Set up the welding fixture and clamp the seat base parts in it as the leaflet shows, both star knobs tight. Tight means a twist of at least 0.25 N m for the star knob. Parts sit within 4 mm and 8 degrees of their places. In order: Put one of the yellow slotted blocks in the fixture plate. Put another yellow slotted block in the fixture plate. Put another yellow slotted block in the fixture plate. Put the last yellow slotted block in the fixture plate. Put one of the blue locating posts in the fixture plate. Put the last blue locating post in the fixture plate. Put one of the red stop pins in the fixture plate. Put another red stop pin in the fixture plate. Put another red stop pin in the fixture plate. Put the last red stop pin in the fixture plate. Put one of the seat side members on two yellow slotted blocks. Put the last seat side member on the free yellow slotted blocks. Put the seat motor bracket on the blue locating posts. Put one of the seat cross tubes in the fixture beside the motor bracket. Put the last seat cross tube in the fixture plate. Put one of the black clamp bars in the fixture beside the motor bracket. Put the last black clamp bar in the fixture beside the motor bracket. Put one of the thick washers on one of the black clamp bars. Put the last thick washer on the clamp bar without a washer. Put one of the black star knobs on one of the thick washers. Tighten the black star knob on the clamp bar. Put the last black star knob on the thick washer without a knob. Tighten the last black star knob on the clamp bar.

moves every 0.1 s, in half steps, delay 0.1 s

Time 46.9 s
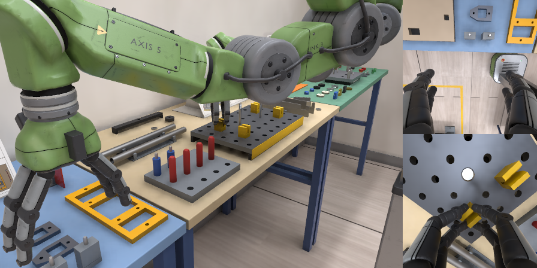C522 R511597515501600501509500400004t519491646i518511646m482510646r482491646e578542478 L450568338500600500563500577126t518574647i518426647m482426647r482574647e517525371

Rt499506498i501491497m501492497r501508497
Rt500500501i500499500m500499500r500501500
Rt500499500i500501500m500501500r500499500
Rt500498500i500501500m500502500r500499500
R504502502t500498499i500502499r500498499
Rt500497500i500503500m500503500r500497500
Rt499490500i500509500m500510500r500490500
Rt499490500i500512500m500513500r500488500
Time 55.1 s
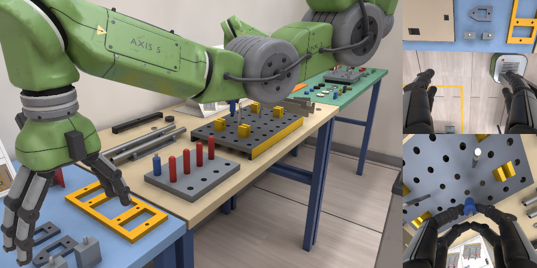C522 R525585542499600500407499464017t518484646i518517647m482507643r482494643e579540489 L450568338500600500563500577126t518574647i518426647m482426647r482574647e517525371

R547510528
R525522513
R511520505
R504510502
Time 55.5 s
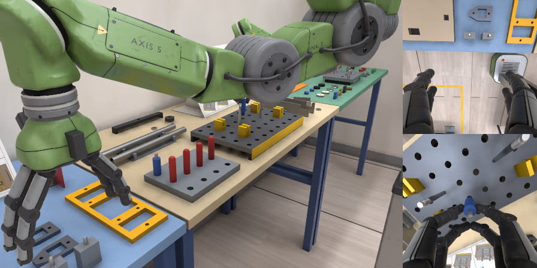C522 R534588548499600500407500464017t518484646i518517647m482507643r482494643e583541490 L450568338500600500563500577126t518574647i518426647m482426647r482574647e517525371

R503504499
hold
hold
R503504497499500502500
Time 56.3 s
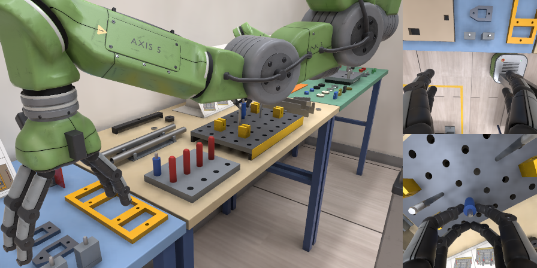C522 R534592547498600501407499464017t518484646i518517647m482507643r482494643e584543489 L450568338500600500563500577126t518574647i518426647m482426647r482574647e517525371

R503516499
R503508499
hold
hold
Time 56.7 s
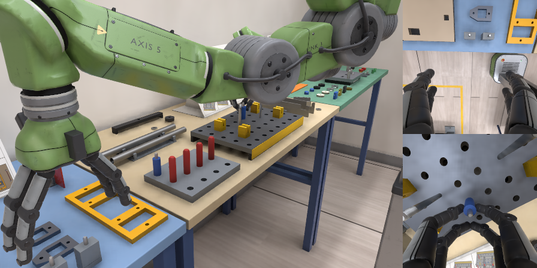C522 R534595547498600501407499464017t518484646i518517647m482507643r482494643e585544489 L450568338500600500563500577126t518574647i518426647m482426647r482574647e517525371

Rt500507498i500488496m500498499r500502499
Rt500502500i500496499m500499500r500501500
Rt500499500i500501500m500501500r500499500
hold
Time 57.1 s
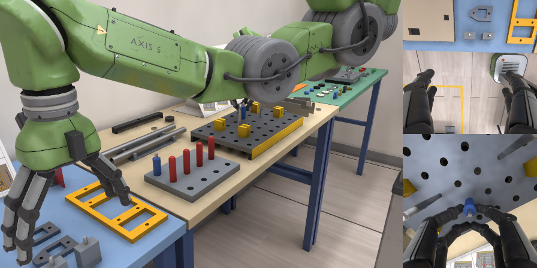C522 R534595547498600501407499464018t518483647i518517647m482507643r482494643e585544489 L450568338500600500563500577126t518574647i518426647m482426647r482574647e517525371

Rt500499499i500502500m500502500r500498500
Rt500498500i500502500m500503500r500497500
Rt500495500i500505500m500507501r500492501
Rt500496500i500503500m500509502r500490502
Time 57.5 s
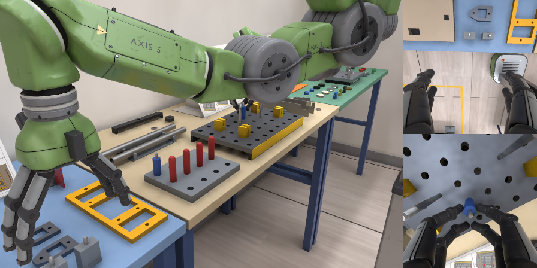C522 R534595547498600501407499464023t518481647i518520647m482510643r482491643e585544489 L450568338500600500563500577126t518574647i518426647m482426647r482574647e517525371

Rt500498500m500509503r500490503
Rm500507502r500492502
Rm500505501
Rm500503501
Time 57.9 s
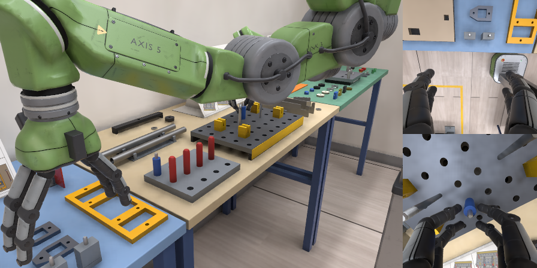C522 R534595547498600501407499464028t518478647i518522647m482519646r482480646e585544489 L450568338500600500563500577126t518574647i518426647m482426647r482574647e517525371

R502494501
R502478501
R503462499
R500450496
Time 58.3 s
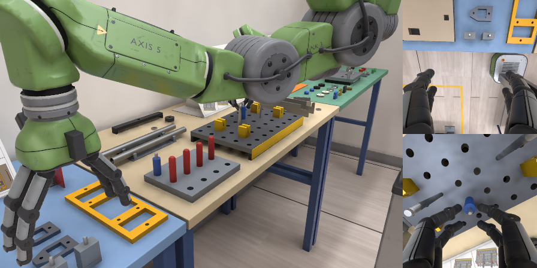C522 R534592547498600501407499464028t518478647i518522647m482522647r482479646e584543489 L450568338500600500563500577126t518574647i518426647m482426647r482574647e517525371

R493444490
R470454469
R446472445
R434488433e473488481
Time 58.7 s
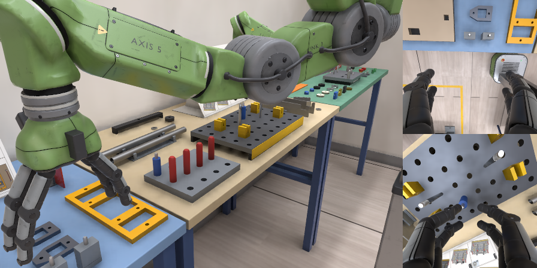C522 R529582542498600501407499464028t518478647i518522647m482522647r482479646e583540489 L450568338500600500563500577126t518574647i518426647m482426647r482574647e517525371

R429498429
R428504426
R430504427
R432504426
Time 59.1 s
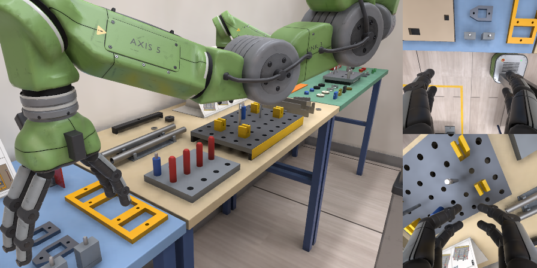C522 R513582526499600501407499464028t518478647i518522647m482522647r482479646e576539484 L450568338500600500563500577126t518574647i518426647m482426647r482574647e517525371

R435504425
R436504423
R437504421
R439502420498500499500
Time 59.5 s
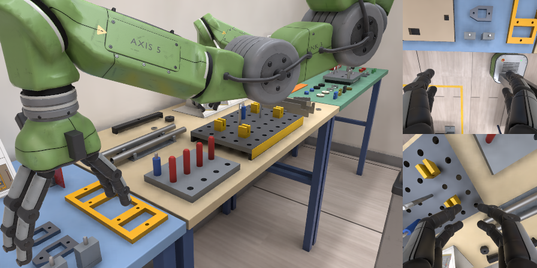C522 R498583509499600501407499464028t518478647i518522647m482522647r482479646e569539480 L450568338500600500563500577126t518574647i518426647m482426647r482574647e517525371

R443502417
R444504416
R446504415
R449502414
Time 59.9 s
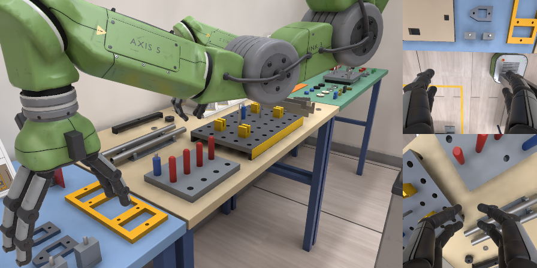C522 R485584491500600501406500465028t518478647i518522647m482522647r482479646e560536474 L450568338500600500563500577126t518574647i518426647m482426647r482574647e517525371

R450502412
R452502411
R454504412
R455504410
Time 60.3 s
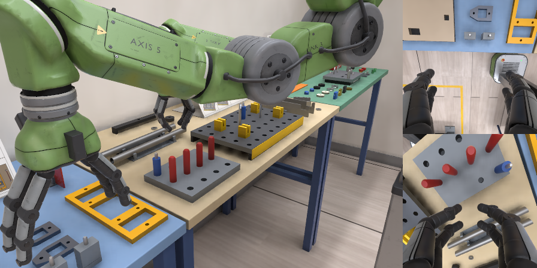C522 R473585471500600501406500465028t518478647i518522647m482522647r482479646e551532467 L450568338500600500563500577126t518574647i518426647m482426647r482574647e517525371

R457502411
R463504422
R469506436
R481514459
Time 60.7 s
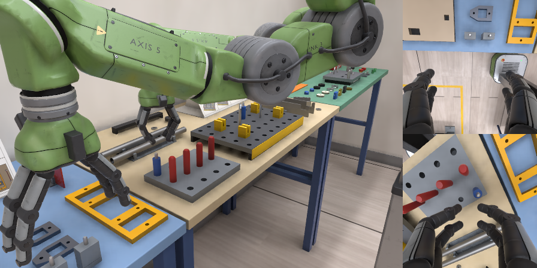C522 R464587452500600501406501465028t518478647i518522647m482522647r482479646e542525458 L450568338500600500563500577126t518574647i518426647m482426647r482574647e517525371

R493522482
R500520496
R502510501
R504502502
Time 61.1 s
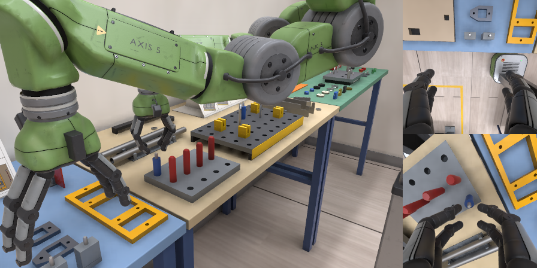C522 R462591448500600500406500465028t518478647i518522647m482522647r482479646e539521455 L450568338500600500563500577126t518574647i518426647m482426647r482574647e517525371

hold
hold
hold
R503510503
R505522504500502500500
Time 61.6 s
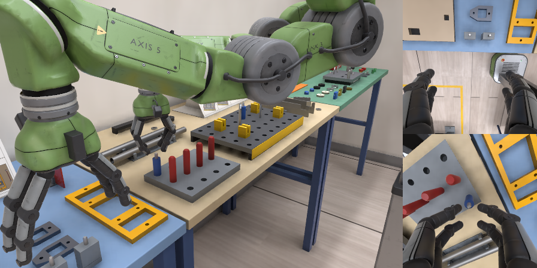C522 R462591448500600500407500465028t518478647i518522647m482522647r482479646e539521455 L450568338500600500563500577126t518574647i518426647m482426647r482574647e517525371

R505524502
R505524502500500500500
R504524502
R504522500
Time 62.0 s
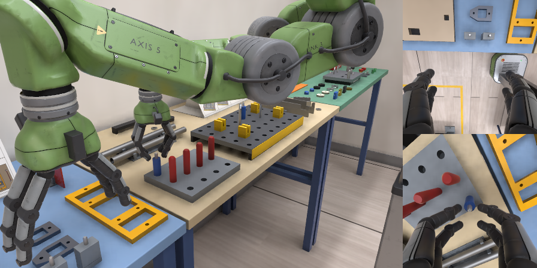C522 R462596449500600500406500465028t518478647i518522647m482522647r482479646e538521455 L450568338500600500563500577126t518574647i518426647m482426647r482574647e517525371

R504512500
hold
hold
hold
hold
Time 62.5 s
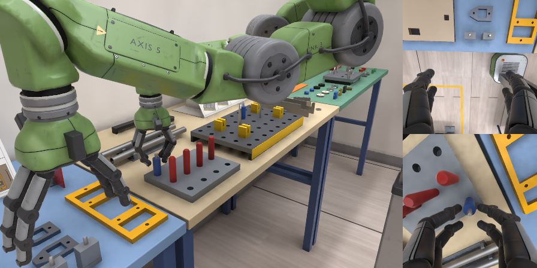C522 R462600449500600500406500465028t518478647i518522647m482522647r482479646e537520455 L450568338500600500563500577126t518574647i518426647m482426647r482574647e517525371

Rt500503500i500496500m500497500r500502501
Rt500505500i500494500m500495500r500504501
Rt500505500m500495500
Rt500505500i500495500m500495500r500506500
Rt500502499i500495498m500496499r500505498
